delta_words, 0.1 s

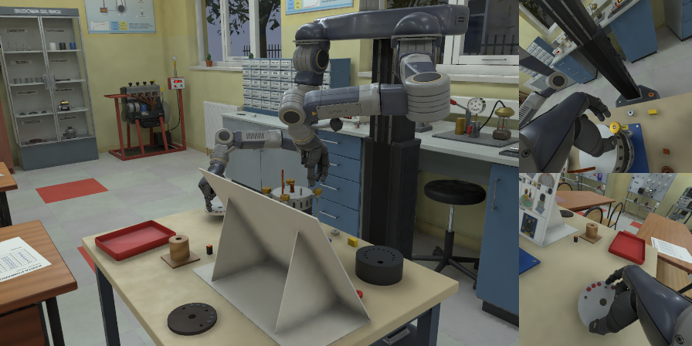R -146 494 1345, 28 92 -27, -70 0 -72, 54, tips 15 1 125, 16 93 126, 7 45 63, -10 43 56, -22 41 51. L 146 348 1122, -1 100 -1, -51 -2 -86, 36, tips 15 -21 124, 23 -72 125, 6 -72 125, -10 -40 66, -21 -39 60. Base. Camera 1360, -1 28 96, 100 3 0

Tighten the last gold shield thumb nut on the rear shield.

R up 1 close 15t501527499i501472499m500500500r500499501l500500500 L left 6 up 9 away 10 ccw 7 close 6t500497499i500502500m500501499r500500500l500500500 B500500500
